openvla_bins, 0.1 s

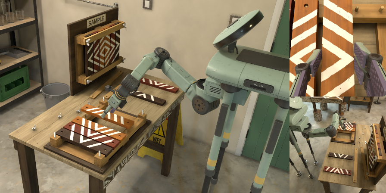R -195 82 1635, -52 59 62, 46 -41 78, 54. Base. Camera 1006, 7 -87 -49

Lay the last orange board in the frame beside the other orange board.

126 133 128 128 128 128 86 128 128 128
